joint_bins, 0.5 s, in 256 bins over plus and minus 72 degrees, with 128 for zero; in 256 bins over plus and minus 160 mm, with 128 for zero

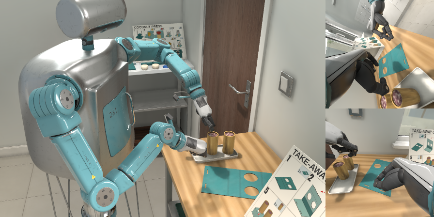R joints 22 6 -53 112 3 -71 71, 392 99 134, -1 58 -82, 100 2 0, 0, tips 15 38 125, 17 49 125, 6 44 73. L joints 47 75 -66 127 54 -37 -7, 414 249 161, 33 9 -94, -49 87 -9, 27, tips 16 -18 107, 16 -76 107, 6 -44 74. Torso joints 423. Base. Camera 541 -929 843, -24 86 -45, 96 26 -1

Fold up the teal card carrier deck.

128 128 128 128 128 128 128 0 128 128 128 128 128 128 128 128 128 128 128 128 128 128 128 128 72 128 128 128 128 128 128 128 128 128 128 154 140 111
